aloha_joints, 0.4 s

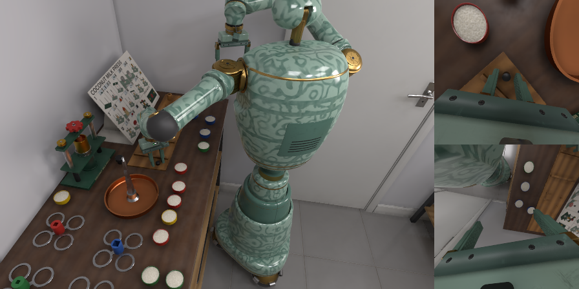R joints 132 -17 -85 87 -87 104 -109, 236 158 374, 0 -1 -100, 0 100 -1, 110. L joints 100 131 -130 122 93 -85 36, 79 516 24, -17 -4 -98, -22 98 0, 33. Torso joints 380. Base. Camera -792 538 892, 71 -23 -67, -28 -96 4
[1.742, 2.280, -2.270, 2.134, 1.617, -1.489, 0.621, 0.30, 2.308, -0.289, -1.489, 1.521, -1.513, 1.821, -1.902, 1.00, 0.380, 0.000, 0.000, 0.000]

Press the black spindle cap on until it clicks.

[1.743, 2.282, -2.269, 2.134, 1.614, -1.485, 0.618, 0.00, 2.308, -0.290, -1.490, 1.520, -1.513, 1.821, -1.903, 1.00, 0.380, 0.000, 0.000, 0.000]
